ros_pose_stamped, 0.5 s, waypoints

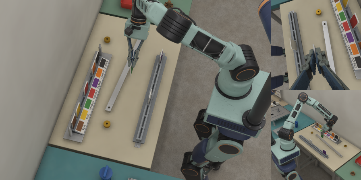R 456 11 1014, -6 49 -87, 99 10 -1, 3. Base. Camera 122 1053 2585, 15 -50 -85, -94 -33 3
pose: {position: {x: 0.4559, y: 0.0106, z: 1.0141}, orientation: {x: -0.649, y: -0.716, z: -0.169, w: 0.193}}
gripper: {position: 0.0027}
base: {forward: 0.0000, left: 0.0000, turn_left: 0.000}

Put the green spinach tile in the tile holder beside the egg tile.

pose: {position: {x: 0.5863, y: 0.1540, z: 1.0060}, orientation: {x: -0.652, y: -0.714, z: -0.172, w: 0.189}}
gripper: {position: 0.0000}
base: {forward: 0.0000, left: -0.0001, turn_left: 0.000}
